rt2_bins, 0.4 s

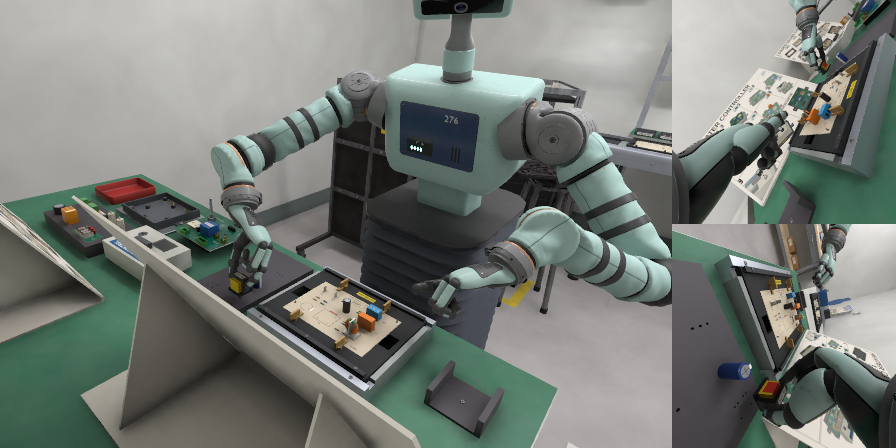R 616 -65 60, 47 0 -88, -1 100 0, 17, tips 13 19 104, 12 59 105, 5 36 58. L 491 244 66, 42 -5 -91, -80 45 -39, 0, tips 54 -81 67, 19 -43 63, 4 -43 66. Camera 972 413 448, -70 -56 -43, -65 76 7

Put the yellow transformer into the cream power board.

0 105 192 145 128 128 128 250 128 128 128 128 128 128 128 128 127 128 128 128 128 128 128 255 128 128 128 128 128 128 128 128 128
